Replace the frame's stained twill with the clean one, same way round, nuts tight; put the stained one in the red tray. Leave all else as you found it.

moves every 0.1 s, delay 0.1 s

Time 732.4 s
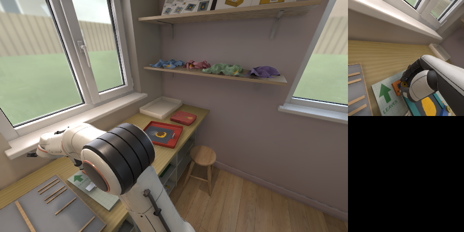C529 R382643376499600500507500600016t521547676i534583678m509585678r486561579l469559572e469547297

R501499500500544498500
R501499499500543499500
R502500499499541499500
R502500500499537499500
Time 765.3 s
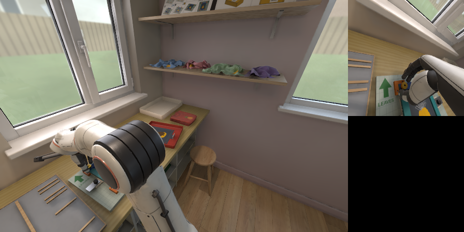C529 R382643376502600500449501586037t521537676i533595678m509596678r486557594l469556585e482541295

R502498501500480502500
R501498501500481501500
R501499501500482501500
R502499501499482501500
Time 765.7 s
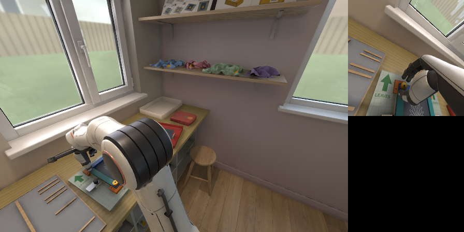C529 R382643376501600501427500569037t521537676i533595678m509596678r486557594l469556585e483541296

R502499501499481501500
R502499501499480501500
R501499500499480501500
R501499501500479501500
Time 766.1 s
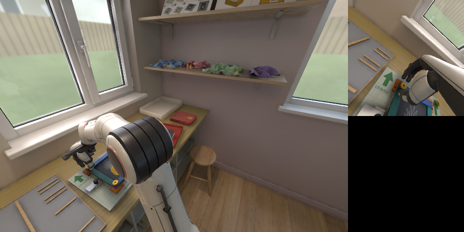C529 R382643376500600501409500542037t521537676i533595678m509596678r486557594l469556585e483542300

R501499501500479500500
R501499500499476500500
R501499500499471501500
R501499500499468501500
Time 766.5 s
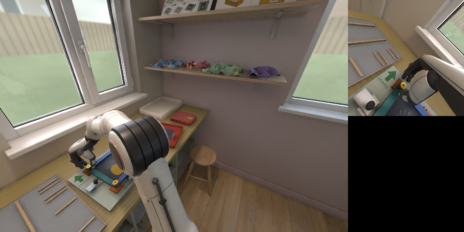C529 R382643376500600501400500507037t521537676i533595678m509596678r486557594l469556585e480546307

R501500500498465500500
R501500500498461500500
R501500501499458500500
R501499501499459499500
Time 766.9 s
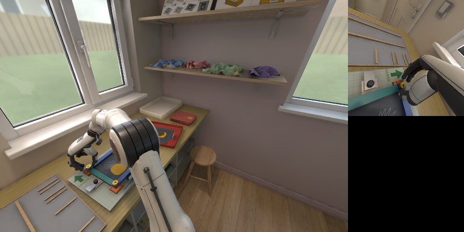C529 R382643376499600501412500453037t521537676i533595678m509596678r486557594l469556585e472556320

R501500500498461499500
R501501499498466499500
R501501499499480499500
R501500499499494498500
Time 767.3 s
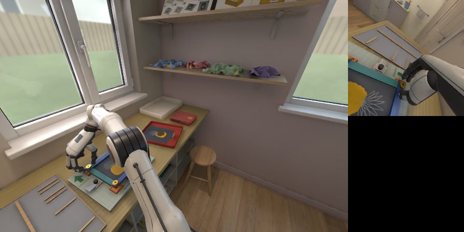C529 R382643376498600501448500414037t521537676i533595678m509596678r486557594l469556585e463569329

hold
hold
R501500500t500503500i500498500m500496500
R501500500t500508500i500492500m500491500
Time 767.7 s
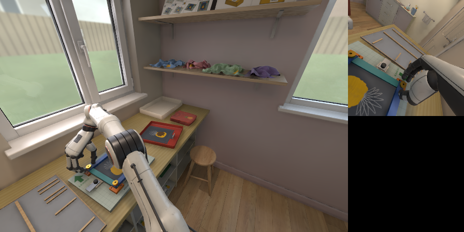C529 R382643376500600500450500413037t521537676i533595678m509596678r486557594l469556585e462571330

Rt500511500i500489500m500488500
Rt500511500i500489500m500494500
Rt500503500i500495500m500495500
R501500500500502500500t500502499i500499499m500499499
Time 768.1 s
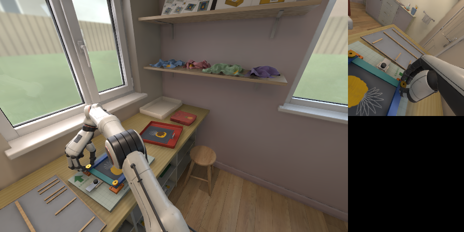C529 R382643376500600500450500413019t521545677i534587678m509585678r486557594l469556585e461571330

R501500500500516500500t501509497i499496498m499496498r500501497l501500497
R501500500500530501500t502516495i498492497m499494497r500500496l501501496
R501499499500538501500t503517495m499494497r500500496
R501499499501541501500t503517495i498490497m500494498r500500496l501501496
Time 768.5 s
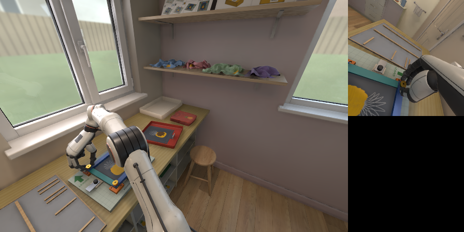C529 R382644376501600500427500432015t520547676i534586678m508581676r486557590l470556581e469560323

R501499498501543501500t504517495r500500496
R501499498501542502500r500500496l501501497
R500499498501539502500r500501496l500501497
R500498498502536501500r500501496l500501497
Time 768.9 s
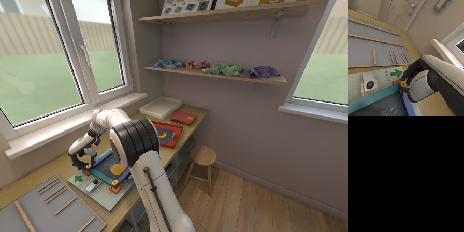C529 R382644377501600499402501481015t520547676i533585678m508580676r486557586l470557578e477550313

R499498498502529501500
R499498498502525501500r499501497l500501497
R500499498501524500500
R500499498501523500500
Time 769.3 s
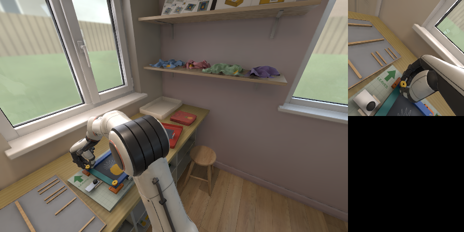C529 R382644377500600499404500527015t520546676i533585678m509580676r486558582l470559575e482543303

R500498498501521500500r500502498l500500499
R499498499501519500500
R499499498501519500500
R499498498501519500500
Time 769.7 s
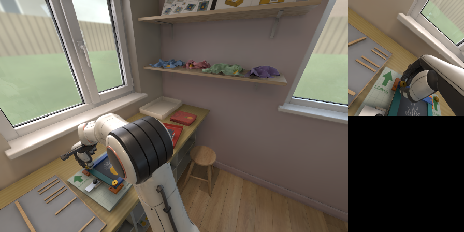C529 R383644376500600499418501557015t520547676i533585678m509580676r486560580l469559573e483541298

R499498498501519500500
R499499499501520500500t505518495r499501499
R499499499501521500500
R499498499501521499500
